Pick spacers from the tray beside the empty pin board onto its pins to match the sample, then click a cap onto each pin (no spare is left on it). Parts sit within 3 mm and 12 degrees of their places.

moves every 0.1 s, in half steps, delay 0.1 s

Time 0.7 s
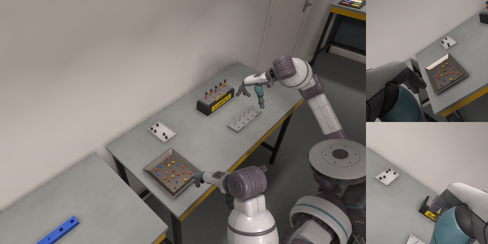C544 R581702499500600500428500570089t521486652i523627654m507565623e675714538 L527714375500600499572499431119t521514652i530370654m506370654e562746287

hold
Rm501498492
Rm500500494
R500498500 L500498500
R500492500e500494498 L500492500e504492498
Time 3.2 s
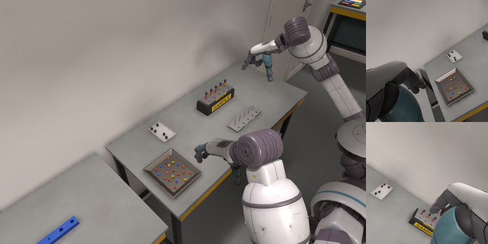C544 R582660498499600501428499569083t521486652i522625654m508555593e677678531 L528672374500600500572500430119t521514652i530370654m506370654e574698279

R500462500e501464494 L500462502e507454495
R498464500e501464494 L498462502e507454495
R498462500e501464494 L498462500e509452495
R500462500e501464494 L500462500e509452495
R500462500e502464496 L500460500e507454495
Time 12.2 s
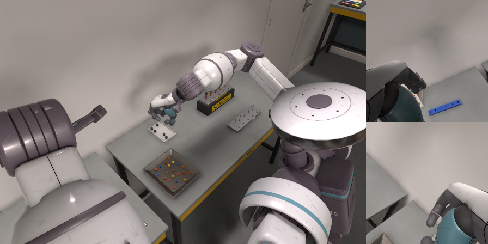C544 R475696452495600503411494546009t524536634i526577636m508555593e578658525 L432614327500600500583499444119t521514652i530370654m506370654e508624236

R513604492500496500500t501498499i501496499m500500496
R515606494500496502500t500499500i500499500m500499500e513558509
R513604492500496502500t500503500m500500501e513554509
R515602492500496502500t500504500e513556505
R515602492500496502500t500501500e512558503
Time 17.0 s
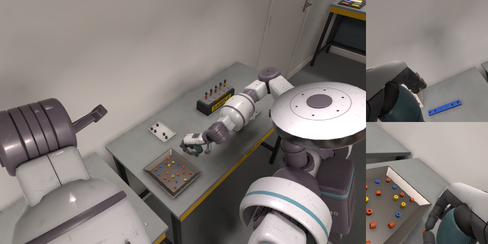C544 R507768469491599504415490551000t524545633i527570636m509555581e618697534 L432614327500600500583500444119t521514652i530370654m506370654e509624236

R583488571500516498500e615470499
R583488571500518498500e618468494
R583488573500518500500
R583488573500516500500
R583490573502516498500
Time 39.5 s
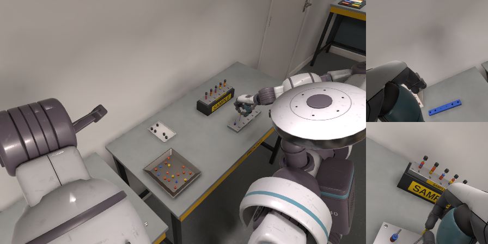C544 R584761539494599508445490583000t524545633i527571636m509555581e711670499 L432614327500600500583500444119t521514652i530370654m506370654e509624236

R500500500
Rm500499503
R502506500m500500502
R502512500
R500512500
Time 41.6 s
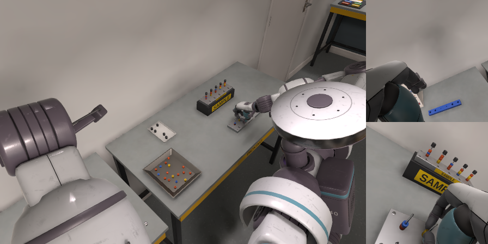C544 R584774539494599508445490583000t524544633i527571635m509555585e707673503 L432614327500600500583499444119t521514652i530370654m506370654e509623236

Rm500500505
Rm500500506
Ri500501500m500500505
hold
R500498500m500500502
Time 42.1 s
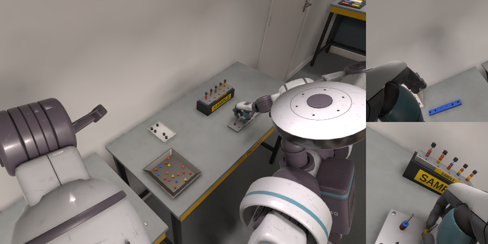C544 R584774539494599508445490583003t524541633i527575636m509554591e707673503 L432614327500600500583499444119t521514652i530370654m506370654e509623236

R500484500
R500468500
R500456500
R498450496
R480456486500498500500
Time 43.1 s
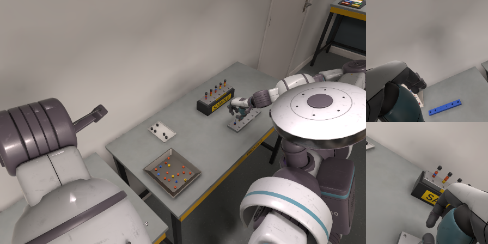C544 R572761530493599508438489578003t524541633i527575636m509554592e703673507 L432614327500600499583499444119t521514652i530370654m506370654e509623236

R412504440500476500500
R412504440500476500500
R410506440498476500500
R410508440498476500500
R410510440500476502500e410522543
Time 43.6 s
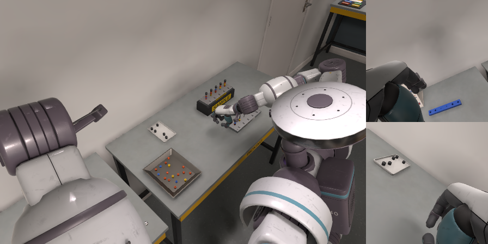C544 R547761514492600506423490563003t524541633i527575636m509554592e682680521 L432614327500600499583499444119t521514652i530370654m506370654e509623236

R412510440500476502500
R412508440500478500500
R412512438498478500500
R412512440500476500500e398520524
R412512440500476502500e397516518
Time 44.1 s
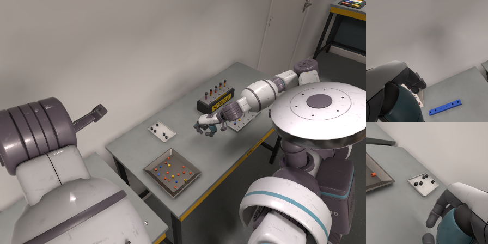C544 R523764497491600505411490544003t524541633i527575636m509554592e655687531 L432613327500600499583499444119t521514652i530370654m506370654e509623236

R411512442500476502500e397516514
R412514440498476500500e398518508
R412514440498476500500e398520502
R412512440500478502500e399516498
R414516440500478502500e399514494
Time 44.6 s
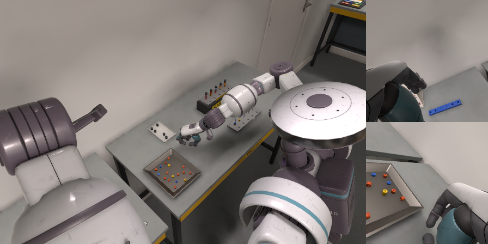C544 R499768481491600502403491523003t524541633i527575636m509554592e626691535 L432613327500600499583499444119t521514652i530370654m506370654e509623236

R413516442500476502500e400512490
R417518443498478500500e406514485
R423516449498484500500e415512482
R443512460500490502500e436510483
R465512474
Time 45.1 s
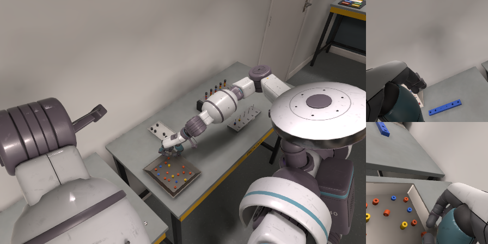C544 R478772466491600501401491505003t524541633i527575636m509554592e599694531 L431614327500600499583499444119t521514652i530370654m506370654e509623236

R485508490
hold
R502500502
hold
R500502500
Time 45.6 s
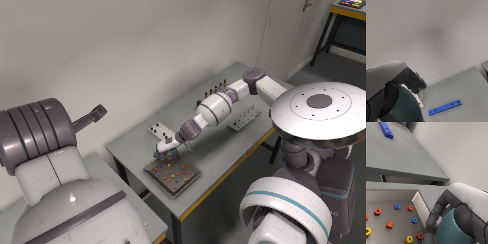C544 R472774462490600501400490502003t524541633i527575636m509554592e593696530 L432614327500600500583499444119t521514652i530370654m506370654e509623236

R500512496
R499522492
R499524494
R500520498500498500500
hold
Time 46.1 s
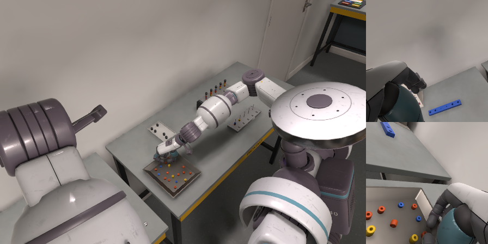C544 R471777460490600501400490502003t524541633i527575636m509554592e593699529 L431614327500600500583499444119t521514652i530370654m506370654e509623236

R502504500
R500500500
hold
Rt500502500i500498500
Rt501505500i501495500
hold
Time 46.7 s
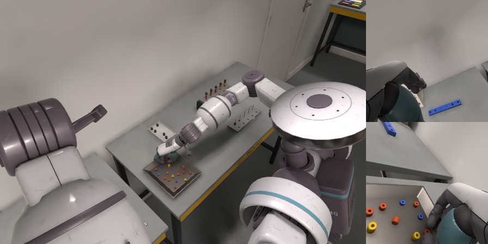C544 R471779460490600501400490501002t524542633i527574636m509554592e593700529 L432614327500600500583499444119t521514652i530370654m506370654e509623236

Rt500504500i500495500
Rt500499500i500498500
Rt500500499i500498499
R500500500t501502498i501497498m500500496
R500492500
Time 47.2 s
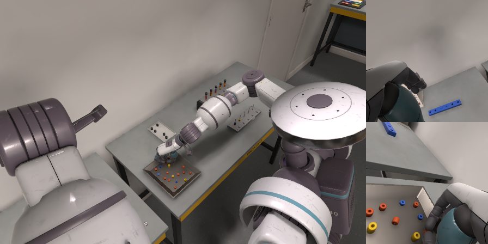C544 R471779460490600500400490501000t524544633i527570636m509554592e593699529 L432614327500600500583499444119t521514652i530370654m506370654e509623236

R502484502t501504498i501497498m500500496
R511476507m500500496
R524472515500504500500m500500496e525476511
R546470535500510500500m500500496
R570474548500516500500m500500496
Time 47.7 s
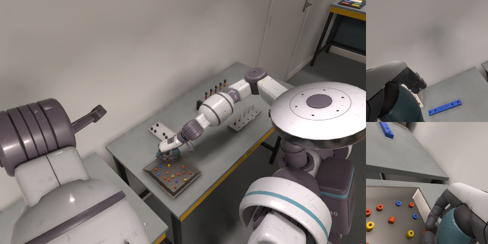C544 R475773463490600501401490504000t524544633i528570635m509554585e596696530 L431614327500600500583499444119t521514652i530370654m506370654e509623236

R587480558500522500500e597488519
R592482562500526500500m500501497e600486514
R592484562500526500500e602486508
R592486560500526498500e603486504
R592488560500528498500e603484500
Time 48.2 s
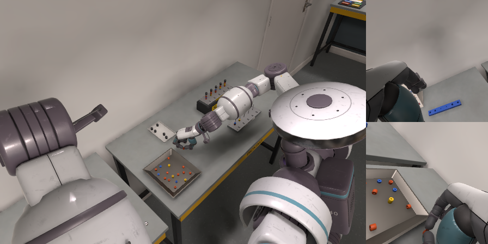C544 R499768479490599502404489525000t525544633i528570635m509555581e622693534 L432613327500600500583500444119t521514652i530370654m506370654e509624236

R592488562500528498500e602482494
R592490562500526498500e601480488
R592490564502526498500
R592492562502526500500
R592492562500526500500
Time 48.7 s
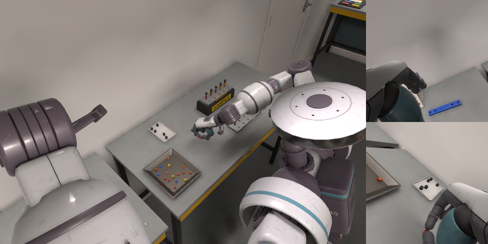C544 R524765496491599505413490548000t524544633i528570635m509555581e651688532 L432614327500600500583500444119t521514652i530370654m506370654e509624236

R592492562500528498500
R592492560500528498500
R590492560500526498500
R592492562500526498500
R592494562502526500500
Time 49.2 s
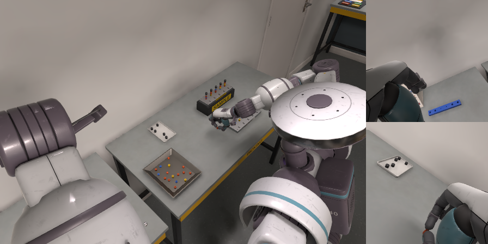C544 R548763512492600506428490568000t525544633i528570635m509555581e678682523 L432614327500600500583500444119t521514652i530370654m506370654e509624236

R592494560502526500500
R587496558500524498500e575478451
R581498555500522498500e567482452
R561500543500514500500e552484460
R539504528e531490472
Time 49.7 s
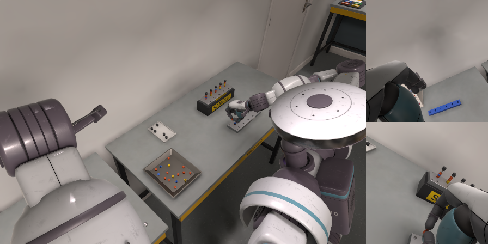C544 R572761528494600508444490582000t524544633i528570635m509555581e700674509 L432613327500600500583500444119t521514652i530370654m506370654e509624236

R520506512502502498500e517498488
Re504500498
hold
R500502500
hold
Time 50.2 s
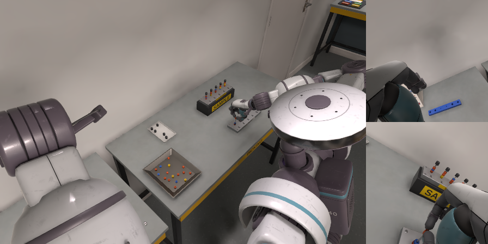C544 R576762530494600508445490583000t525544633i528570635m509555581e704673506 L431614327500600500583499444119t521514652i530370654m506370654e508624237

R502506500
R502512500
R502514500
R500514500
R500520500
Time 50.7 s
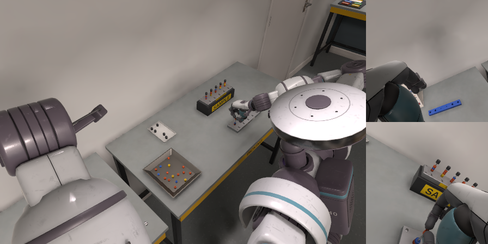C544 R576765530494599508445490583000t525544633i528570635m509555581e704673506 L432614327500600500583499444119t521514652i530370654m506370654e509624237

R500526500
R502530500
R500528500
R500518500
hold
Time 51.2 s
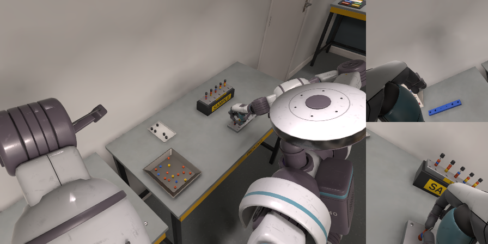C544 R576771531494600508445490583000t525544633i528570635m509555581e701674508 L431614327500600500583499444119t521514652i530370654m506370654e509624237

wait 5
Rt500502499i500498499
Rt500501500i500499500
Rt500499500i500501500
hold
Rt500498500i500502500
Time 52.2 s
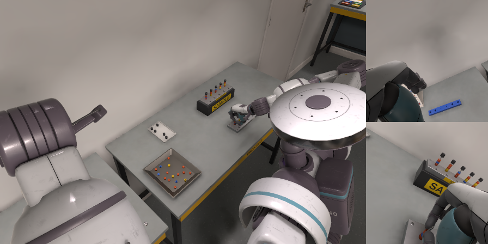C544 R576771530494599508445490583000t524544633i528571635m509555581e701674508 L432614327500600500583499444119t521514652i530370654m506370654e509624237

Rt500498500i500502500
Rt500497500i500503500
Rt500498500i499503500m500499505
Rt500499500m500500507
Rm500500507
Rm500500507
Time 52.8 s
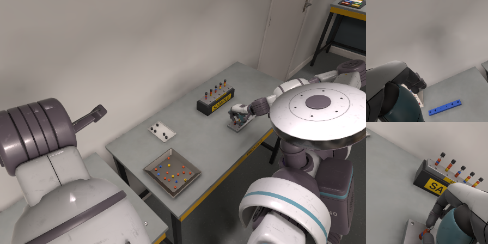C544 R576772530494599508445490583003t524541633i527575635m509555585e701674508 L432614327500600500583499444119t521514652i530370654m506370654e509624237

hold
R500492500m500499504
R500476500
R498466496
R491464491
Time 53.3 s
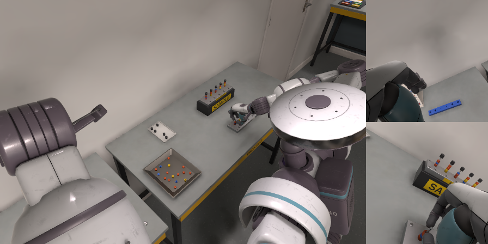C544 R576769531494599508445490583003t524541633i527575635m509554593e702674508 L431614327500600500583499444119t521514652i530370654m506370654e509624237

R479470478500494500500
R459482457500486500500
R443492440500476500500
R436498433500470500500
R433502427500466500500
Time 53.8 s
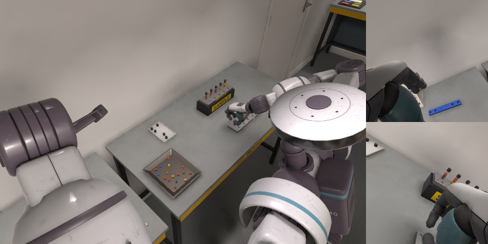C544 R568763522493599508437490577003t524541633i527575635m509554593e698675511 L432614327500600500583499444119t521514652i530370654m506370654e509624237

R433504425500464500500
R433504427498462500500
R433504427498462500500
R433506427498464500500e432520536
R431508428498464502500e424516535
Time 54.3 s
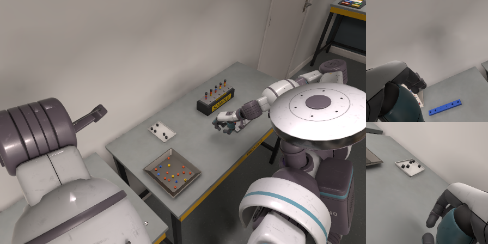C544 R552763504492599506417490555003t524541633i527575635m509554593e684681520 L432614327500600499583499444119t521514652i530370654m506370654e509624237

R431506430500464502500
R433510427500462500500
R433508427498462500500
R433508427498464500500
R433508427498464500500
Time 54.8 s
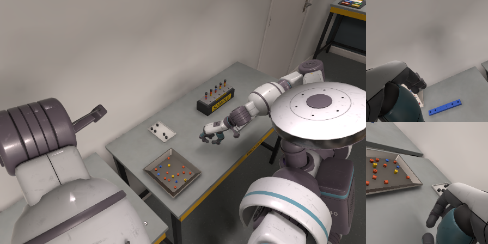C544 R531766482491600503403490520003t524541633i527575635m509554593e661686529 L431614327500600499583499444119t521514652i530370654m506370654e509623236

R433510427498464500500e402514520
R433510427498464502500e399510514
R431510428500464502500e394510510
R433510427498464500500e392508505
R433510427498464500500e391504501
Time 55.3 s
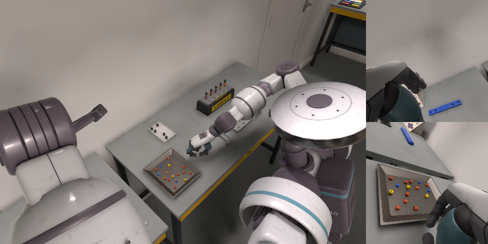C544 R515768464490600500401490490003t524541633i527575635m509554593e634691534 L432613327500600499583499444119t521514652i530370654m506370654e509623236

R433510427498464500500e391500497
R433512427500464500500e386496491
R433512427500466500500e388492487
R436512431498468500500e391490481
R447512440498476500500e409494478
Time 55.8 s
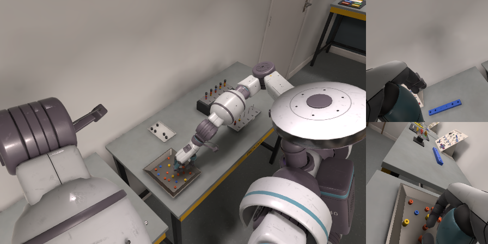C544 R495771442492600497411491454003t524541633i527575635m509554593e603690533 L432614327500600499583499444119t521514652i530370654m506370654e509623236

R461512456498488502500e440504483
R477508475498496502500e466508488
Re489508495
hold
hold
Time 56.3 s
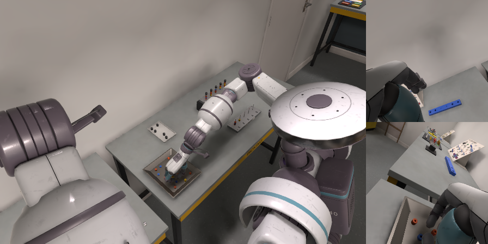C544 R486774431492600495417491444003t524541633i527575635m509554593e587690529 L431614327500600499583499444119t521514652i530370654m506370654e509623236

hold
R502514496
R503526494
R504528496
R502522500
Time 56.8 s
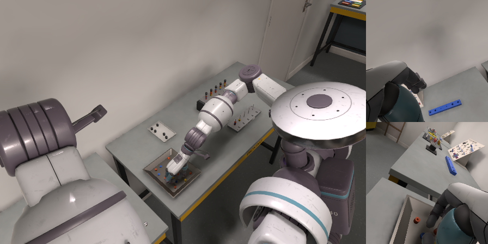C544 R486777431492600495417490444003t524541633i527575635m509554593e588693528 L431614327500600500583499444119t521514652i530370654m506370654e509623236

R500512500
hold
hold
R500502500
hold
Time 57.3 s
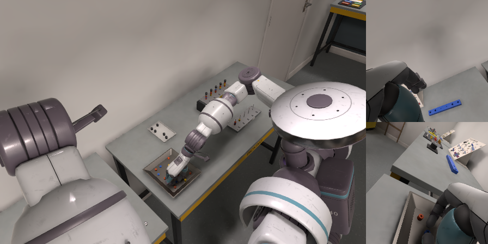C544 R486780430492599495417490445003t524541633i527575635m509554593e588695528 L432614327500600500583499444119t521514652i530370654m506370654e509623236

hold
Rt500503500i500497500
Rt500505500i501495500
hold
Rt500503500i501495500
Rt500499500i500499500
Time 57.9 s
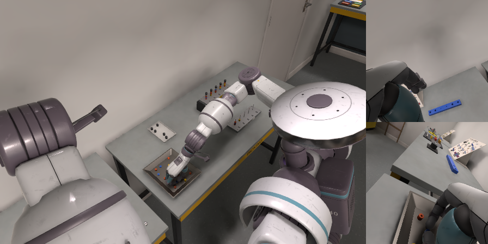C544 R486780431492600495417490445000t524545633i527571635m509554593e588695528 L432614327500600500583499444119t521514652i530370654m506370654e509623236

Rt500501499i500498498m500500498
Ri500497498m500499496
Rt500503499
R500496500m500500496
R500488500m500500496
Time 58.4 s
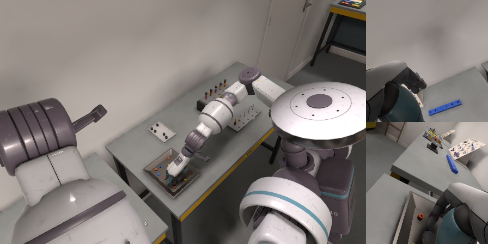C544 R486780431492600495417490445000t524544633i527570635m509553589e588695528 L432614327500600500583499444119t521514652i530370654m506370654e509623236

R502480504m500500496
R510474513m500500496
R526470529500504500500t500502499i500498499m500501497
R546472551500512500500m500501499e575480523
R564476567500520500500m500501501e604486526
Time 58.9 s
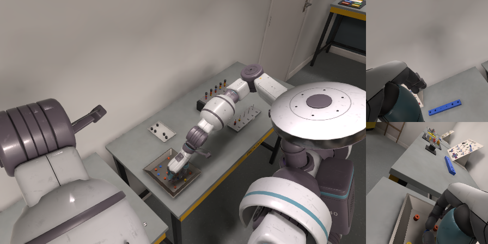C544 R489774434491600495417490445000t524544633i527570635m509554583e592691530 L431614327500600500583499444119t521514652i530370654m506370654e509623236

R572478578500526500500e619492522
R574480580500530500500e627494515
R574482580500532498500e628492509
R574484580500532498500e625490499
R574488580500530498500t501503499i501497499e624488493
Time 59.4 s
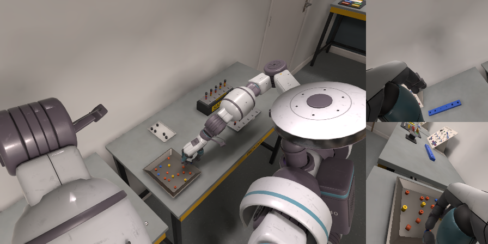C544 R507768454490599497406489468000t524544633i527570635m509555584e624689535 L432613327500600500583500444119t521514652i530370654m506370654e509624236

R572486580502530500500m500500499e621484488
R574486580502530500500m500500498e618482480
R574486580500530498500t500504498i500496498
R574488580500532498500m500500498
R574490580502532498500
